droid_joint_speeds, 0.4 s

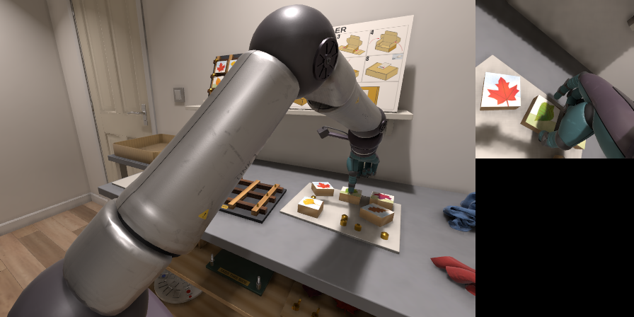R joints 20 44 16 65 0 36 -20, 735 -83 879, 0 -1 -100, 99 13 0, 40, tips 15 9 124, 15 84 126, 7 43 74, -10 40 66, -22 40 59. Torso joints 529. Base. Camera 46 -220 1153, 71 64 -30, 67 -75 -1

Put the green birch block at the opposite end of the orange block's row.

[-0.01, 0.01, 0.00, 0.01, 0.00, -0.02, 0.00, 0.57, 0.000, -0.005, 0.000, 0.000, 0.004, 0.000, 0.000, 0.000, 0.000, 0.000, 0.000, 0.000, 0.000, 0.000, 0.000, 0.000, 0.000, 0.000, 0.000]
